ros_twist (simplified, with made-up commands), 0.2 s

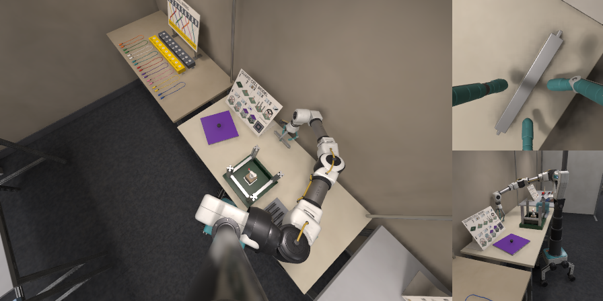R 687 -166 894, 0 0 -100, 86 -51 0, 59, tips 0 -36 199, 31 18 199, -31 18 199. Base. Head 24 69. Camera 30 16 1992, 33 15 -93, 40 -92 0

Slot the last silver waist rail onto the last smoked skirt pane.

twist: {linear: {x: 0.007, y: -0.002, z: -0.071}, angular: {x: 0.00, y: 0.00, z: 0.00}}
gripper: {position: 0.054}
thumb: {thumb_x: 0.000, thumb_y: 0.018, thumb_z: 0.000}
index: {index_x: -0.016, index_y: -0.008, index_z: 0.000}
middle: {middle_x: 0.016, middle_y: -0.008, middle_z: 0.000}
cmd_vel: {linear: {x: 0.000, y: 0.000}, angular: {z: 0.00}}
head: {pan: 0.00, tilt: 0.00}
